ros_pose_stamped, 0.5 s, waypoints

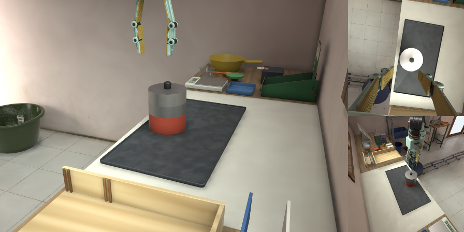R 659 -453 297, 2 -1 -100, 0 -100 1, 90. Base. Camera -283 -877 487, 86 33 -39, 36 -93 1
pose: {position: {x: 0.6586, y: -0.4527, z: 0.2974}, orientation: {x: 1.000, y: 0.001, z: 0.008, w: 0.005}}
gripper: {position: 0.0902}
base: {forward: 0.0000, left: 0.0000, turn_left: 0.000}

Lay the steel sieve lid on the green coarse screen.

pose: {position: {x: 0.6580, y: -0.4516, z: 0.2965}, orientation: {x: 1.000, y: 0.001, z: 0.002, w: 0.001}}
base: {forward: -0.0001, left: 0.0001, turn_left: 0.000}
